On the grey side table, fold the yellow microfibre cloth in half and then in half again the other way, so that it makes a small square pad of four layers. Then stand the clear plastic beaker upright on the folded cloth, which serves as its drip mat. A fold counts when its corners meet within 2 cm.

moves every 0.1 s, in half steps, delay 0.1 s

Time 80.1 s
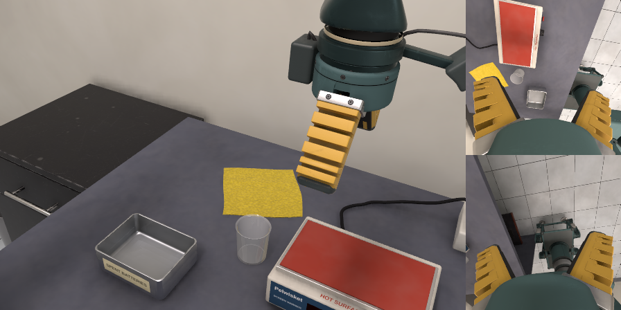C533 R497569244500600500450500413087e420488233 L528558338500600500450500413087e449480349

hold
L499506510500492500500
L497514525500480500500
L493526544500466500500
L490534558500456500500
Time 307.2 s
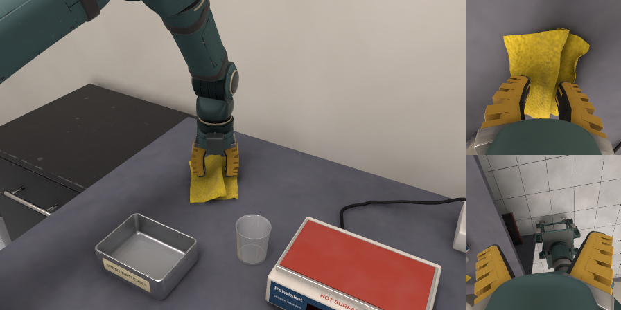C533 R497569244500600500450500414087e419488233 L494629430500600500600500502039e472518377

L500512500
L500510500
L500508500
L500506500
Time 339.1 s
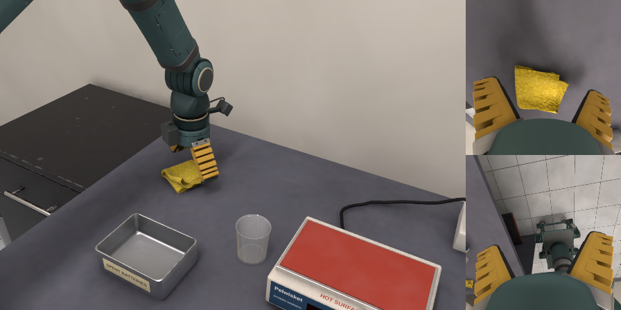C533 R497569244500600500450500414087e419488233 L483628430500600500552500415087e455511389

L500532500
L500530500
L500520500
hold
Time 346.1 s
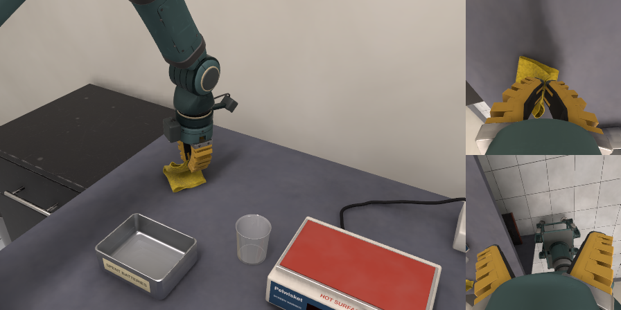C533 R497569244500600500450500414087e419488233 L483621430497600506551507414002e455506384

L486480534480504489500
L483484540479504487500
L483490543477504489500
L485498541476504487500
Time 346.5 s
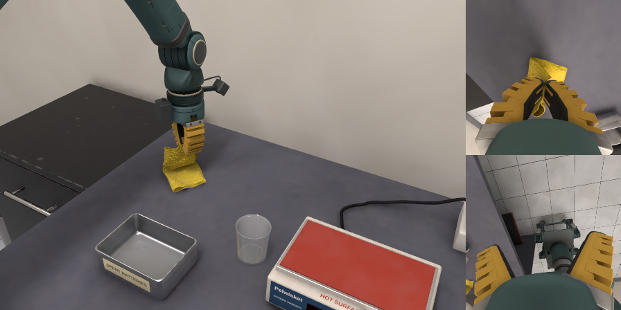C533 R497569244500600500450500414087e419488233 L480617437504600492548491413002e448508391

L483504543473504485500
L480508543473504485500
L483512540472504486500
L487518535472504486500
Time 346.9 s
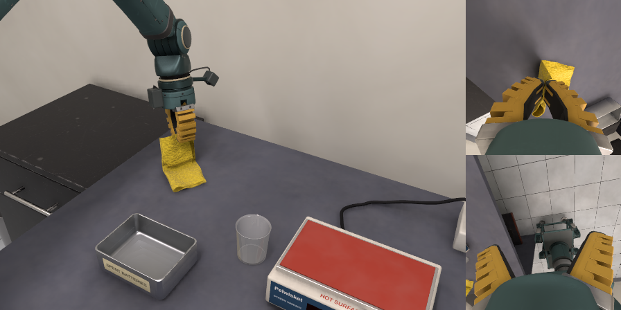C533 R497569244500600500450500414087e419488233 L476618446513596474544470415002e442519401

L487522533472504486500
L489524528474504486500
L489526526473504487500
L490526521473502487500
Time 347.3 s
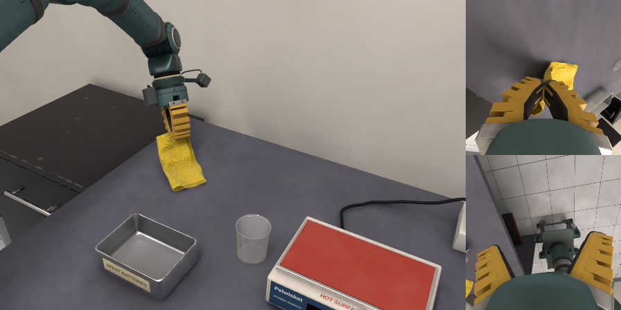C533 R497569244500600500450500414087e419488233 L473622453521587455537450422002e437536410

L493526518474502489500
L496522513482502490500
L497518508484500493500
L499508504
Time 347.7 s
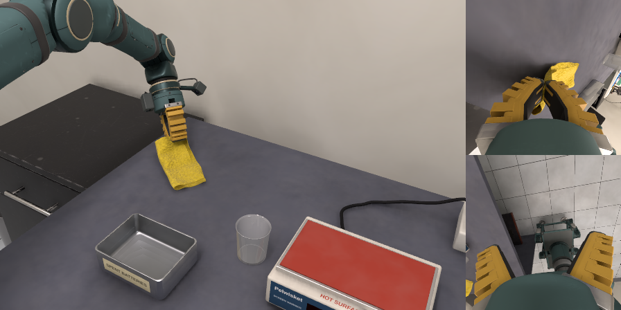C533 R497569244500600500450500414087e419488233 L472627456527576441531435430002e434553413

hold
hold
hold
L500502500
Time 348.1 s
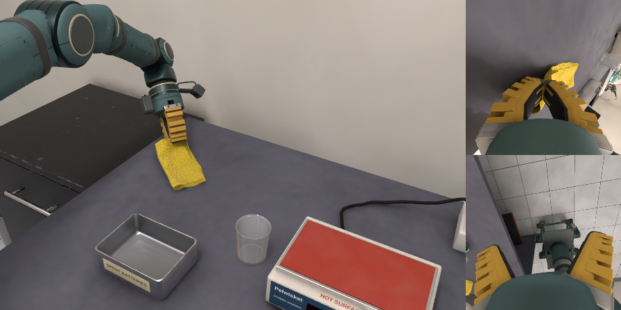C533 R497569244500600500450500414087e419488233 L472627456528575439531433432002e434555414

L500502500500500500524
L500498500
L500494500500500500528
L497488506504500501500
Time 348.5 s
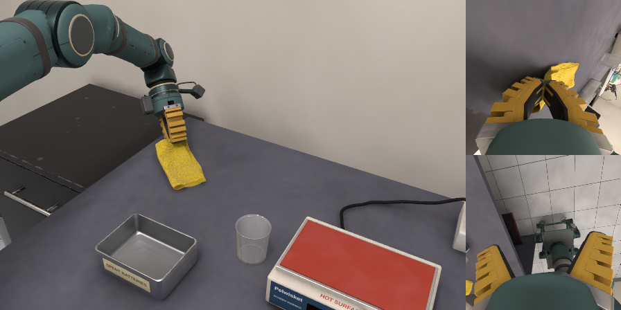C533 R497569244500600500450500414087e419488233 L472627456528575439531433432002e434555414

L496482510510500504527
L496478510516500507500
L499476504520500508508
L499466501527500513500
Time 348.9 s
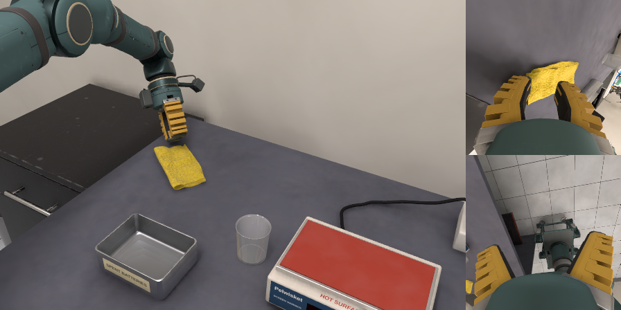C533 R497569244500600500450500414087e419488233 L471624458525580445533440427042e435545412

L500458494535500515518
L501458470541500518500
L503466446543502520517
L505470432543502520500
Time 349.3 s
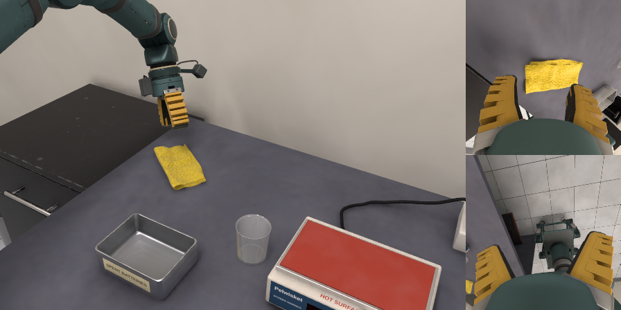C533 R497569244500600500450500414087e419488233 L471616454515593468539464415070e440520402

L505474426543500520508
L503480435537500517500
L504486448527500513500
L503492469516500507500
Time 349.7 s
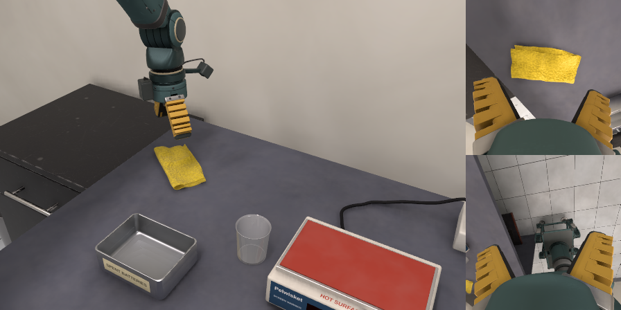C533 R497569244500600500450500414087e419488233 L472611440503600496541495409087e445502387

hold
L499500499501500501500
hold
L501500499500500500494
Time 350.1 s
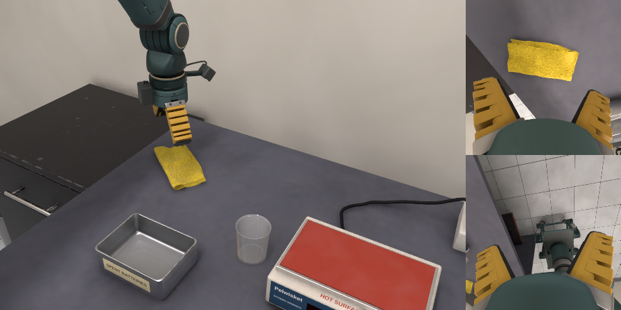C533 R497569244500600500450500414087e419488233 L472610438501600500541500409087e445500386

L500504503499492501500
L496508507499480501482
L492512511499466499500
L489514514500452497487
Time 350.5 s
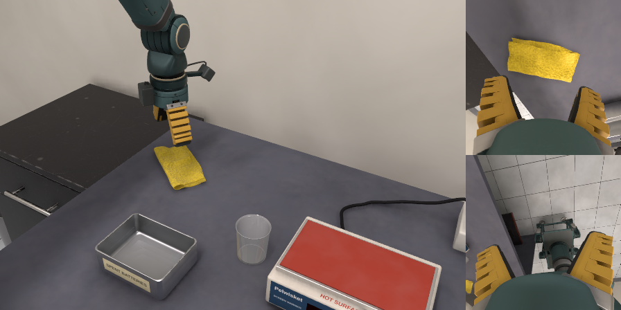C533 R497569244500600500450500414087e419488233 L472611439500600500550500413070e446502386

L489518517500444497500
L487520518500440497485
L487520518500440497500e500516514
L486518520499438496486
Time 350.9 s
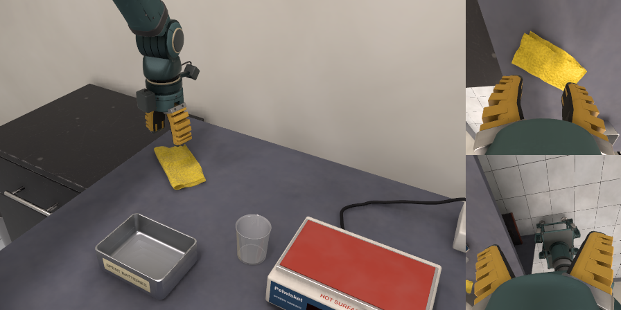C533 R497569244500600500450500414087e419488233 L470615442502600500577498436047e447504388

L487520518497440497500
L487520518499440499485
L490520518500440497500
L486520520500440497487
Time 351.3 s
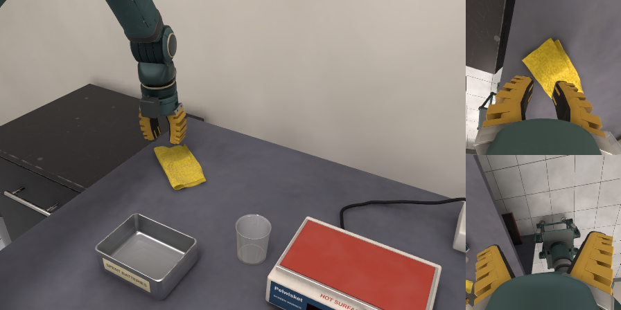C533 R497569244500600500450500414087e419488233 L467619446504600500598496481021e448509391

L485518518500440497500
L487518518500442497490
L490518516500446497500
L492516511499456499500
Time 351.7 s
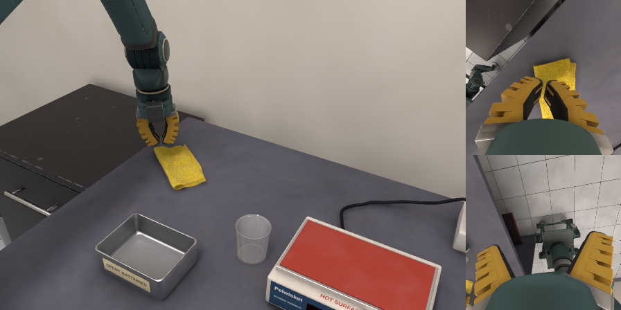C533 R497569244500600500450500414087e419488233 L464623450506600502597494524000e450513393

L496522507499472499500
L499530507
L501534504
L506530503500500500513
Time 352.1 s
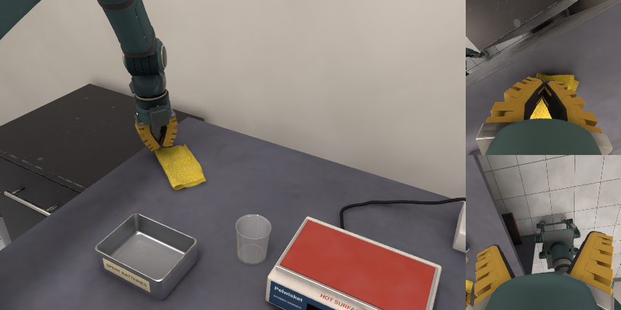C533 R497569244500600500450500414087e419488233 L463628452506600502591493540000e451517395

L508520503500500503500
L511508503497500506522
L513502504497500506500
L508504503499500504506
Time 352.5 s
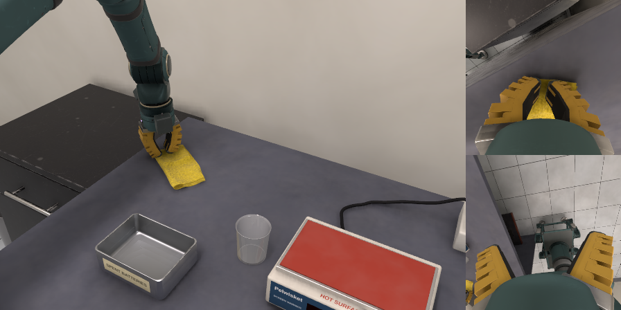C533 R497569244500600500450500414087e419488233 L465631453504600502591496541022e454520395

L508504503
L507504501499500501505
L508504503499500501504
L508504503499500501504
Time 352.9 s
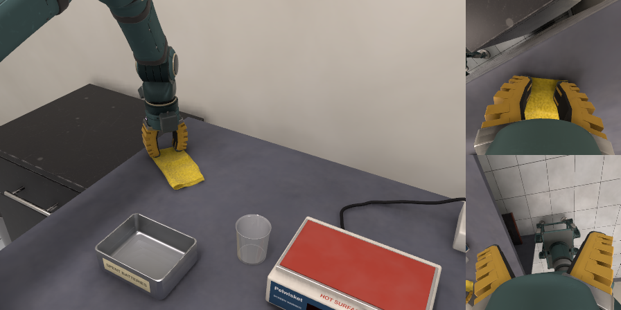C533 R497569244500600500450500414087e419488233 L467631453502600501591498541035e455522395

L508504503500500500503
L508504503500502500507
L508504503
L508504503
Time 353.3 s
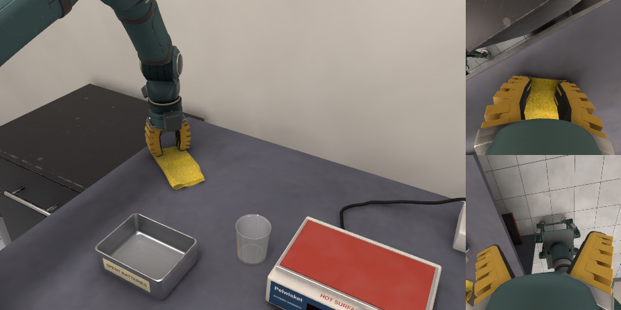C533 R497569244500600500450500414087e419488233 L468631454501600501591499541038e456523395

L506504503
hold
hold
L500502500
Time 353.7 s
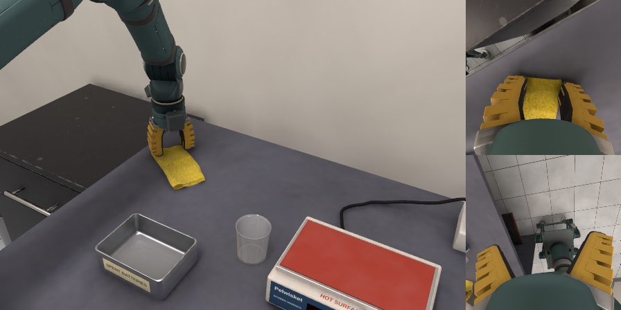C533 R497569244500600500450500414087e419488233 L469631454501600501591499540045e457523395

L500486500
L501468499
L500460494500510500500
L500464489500522500508
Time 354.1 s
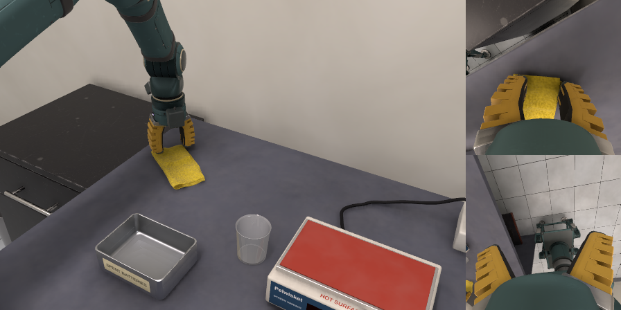C533 R497569245500600500450500414087e419488233 L469628454501600501591499540045e456521394

L503474486500540500500
L503480483500552500514
L503482480500560500500
L501482479500562500520
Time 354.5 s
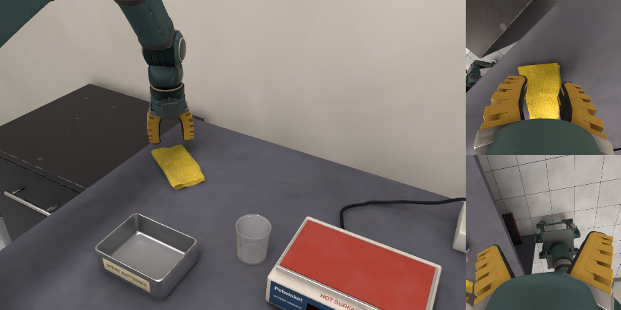C533 R497569244500600500450500414087e419488233 L470621451501600501599499510054e453513391

L503482477499562501500
L503484477499560501505
L504482479500562500500
L503482477500562500505
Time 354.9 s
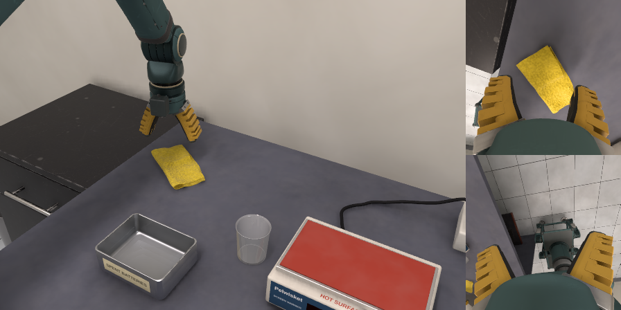C533 R497569244500600500450500414087e419488233 L470618446501600500594499466073e450508390

L503482477501562501500
L503484477501562501505
L503484480499560501500
L503484480499558501503
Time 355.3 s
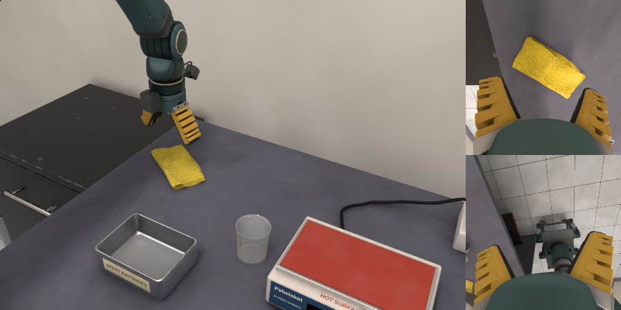C533 R497569244500600500450500414087e419488233 L471614442500600501569500428084e447504388

L503486483500546500500
L501490487500534500500
L500496494500520500500
L500498497
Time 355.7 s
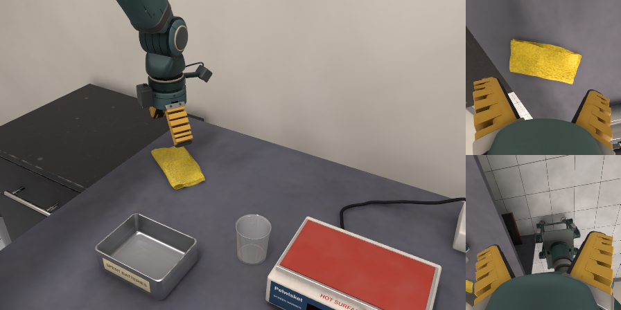C533 R497569244500600500450500414087e419488233 L472611438500600500544500410087e446501386

hold
L500500500
L501504501500498500485
L506516503
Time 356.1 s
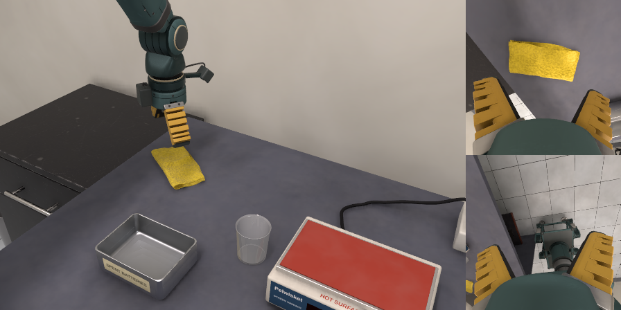C533 R497569244500600500450500414087e419488233 L471611438500600500543500410087e446501386

L511528506500500500465
L516540507
L518546507500502500460
L518548507
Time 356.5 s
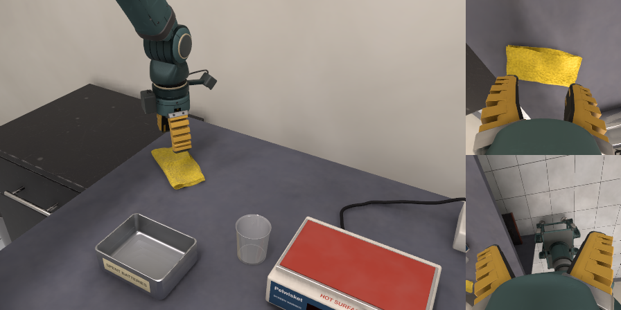C533 R497569244500600500450500414087e419488233 L474618440500600500543500410049e449507390

L517544508
L511538506
L504534501
L499532499
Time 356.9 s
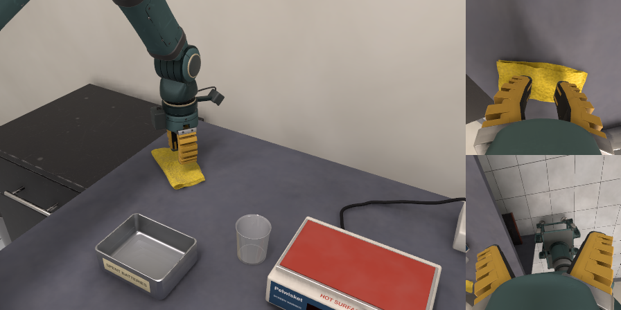C533 R497569244500600500450500414087e419488233 L477626441500600500542500409035e451513392

L500526500500500500505
L500516500
hold
hold
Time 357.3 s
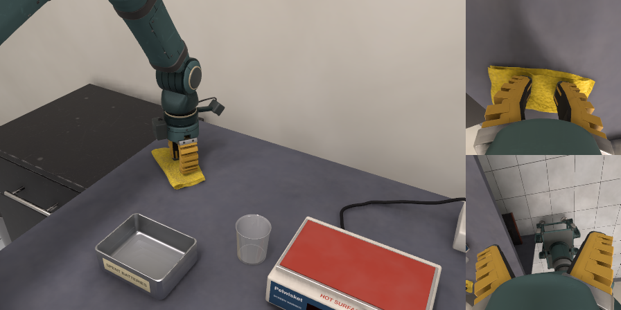C533 R497569244500600500450500414087e419488233 L477631441500600500542500409039e452516394

L500504500500500500506
hold
L500502500500500500506
hold
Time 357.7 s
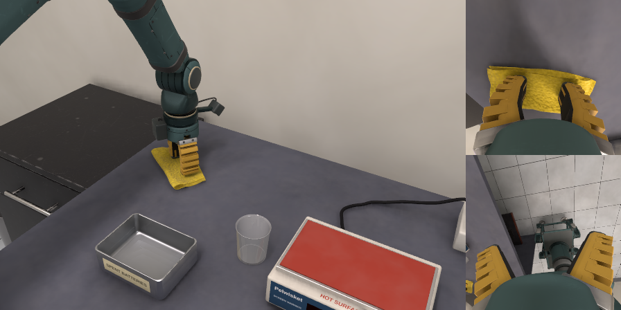C533 R497569244500600500450500414087e419488233 L477631441500600500542500409053e452516394

L500502500500500500505
hold
L500502500500500500505
hold
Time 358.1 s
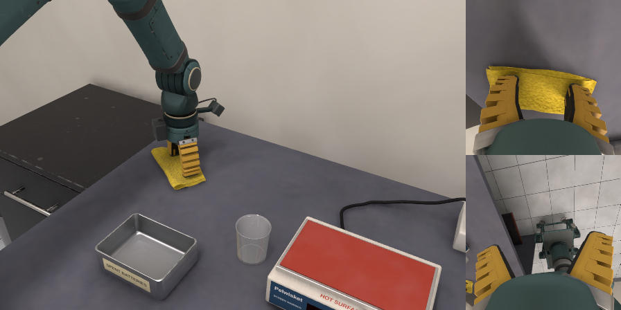C533 R497569244500600500450500414087e419488233 L477631441500600500542500409066e452517394

L500502500500500500505
L500504500
hold
L500504500
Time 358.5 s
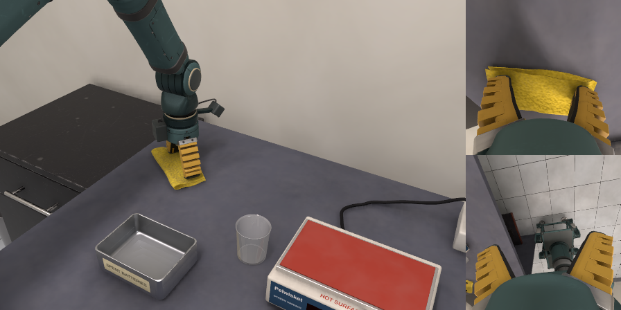C533 R497569244500600500450500414087e419488233 L477632441500600500542500409074e452517394

hold
L500496500
L500488500500500500490
L494480497500500500490
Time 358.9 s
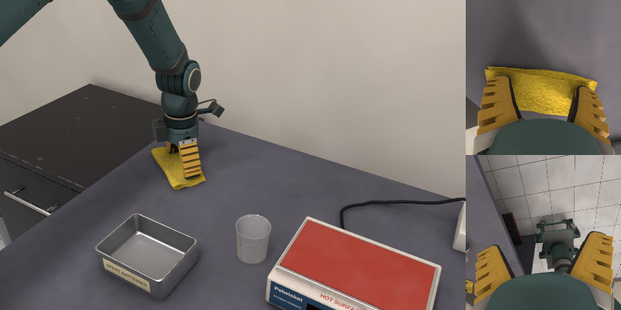C533 R497569244500600500450500414087e419488233 L477631441500600500542500409074e452516394

L489478494500500500490
L486484492500500500484
L487492493
L493496496
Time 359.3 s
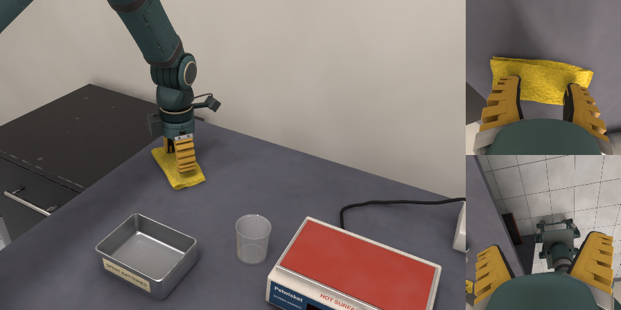C533 R497569244500600500450500414087e419488233 L474628439500600500542500409058e450513393

hold
hold
hold
L500508500
L499516501
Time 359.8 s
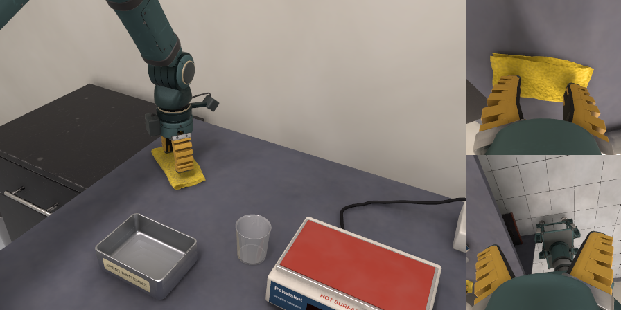C533 R497569244500600500450500414087e419488233 L474628439500600500542500409058e450513393

L499518501
L500514500
L500508500
L500506500
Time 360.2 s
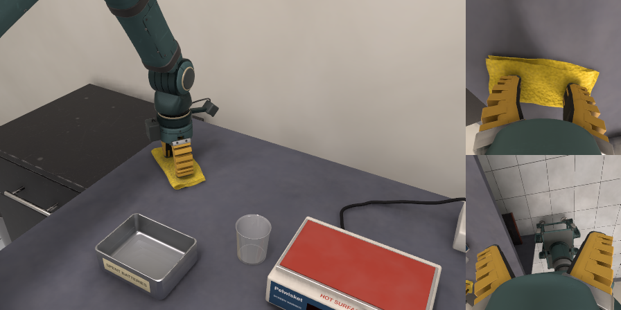C533 R497569244500600500450500414087e419488233 L474631439500600500542500409058e451515394

L500504500
hold
L500502500499500501493
hold
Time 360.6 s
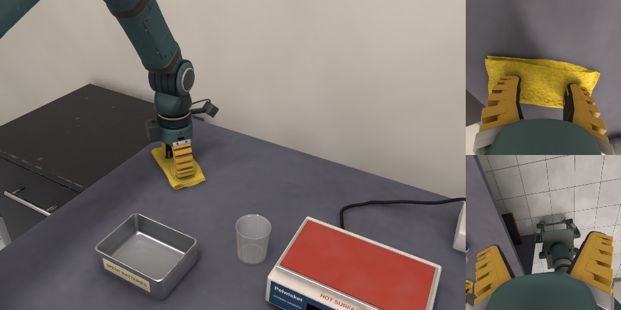C533 R497569244500600500450500414087e419488233 L474631439500600500542500409058e451515394

L500502500500500500500
hold
hold
hold
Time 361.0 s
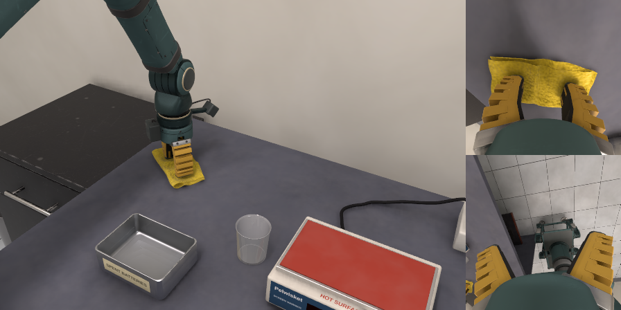C533 R497569244500600500450500414087e419488233 L474631439500600500542500409053e451515394

L501502499500500500494
hold
hold
hold
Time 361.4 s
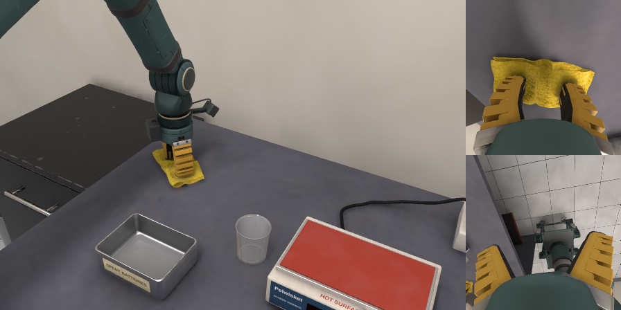C533 R497569244500600500450500414087e419488233 L474631439500600500542500409048e451515394

L500502500500500500493
hold
hold
hold
L499504499500500500494
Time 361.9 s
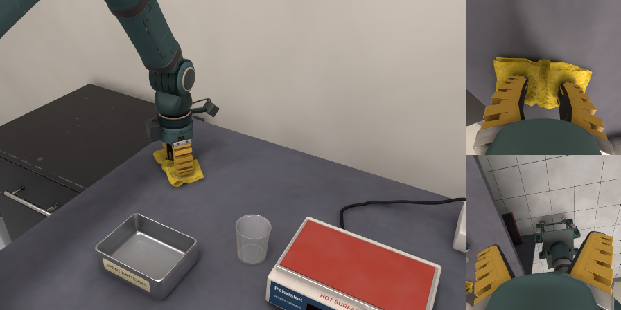C533 R497569244500600500450500414087e419488233 L474631439500600500542500409043e451515394

hold
hold
hold
hold
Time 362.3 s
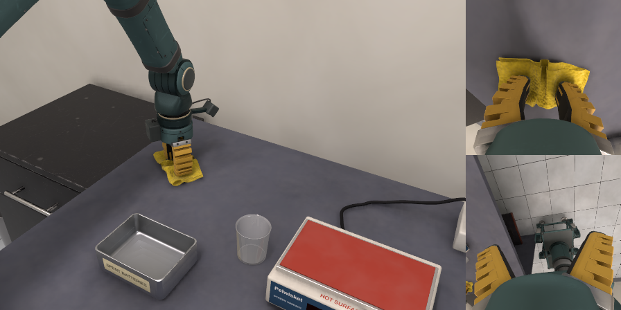C533 R497569244500600500450500414087e419488233 L474631439500600500542500409039e451515394

hold
L500504500499500501506
hold
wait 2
L500504500500500500505
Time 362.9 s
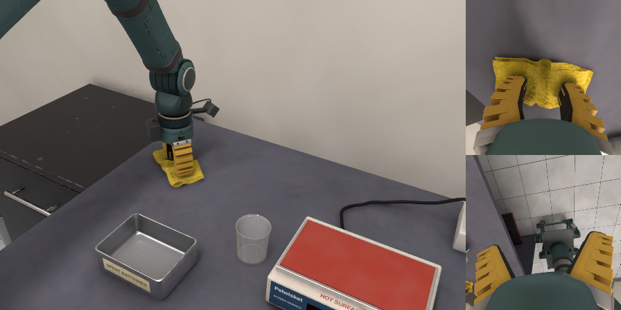C533 R497569244500600500450500414087e419488233 L474631439500600500542500409046e451515394

hold
hold
hold
L500504500500500500504
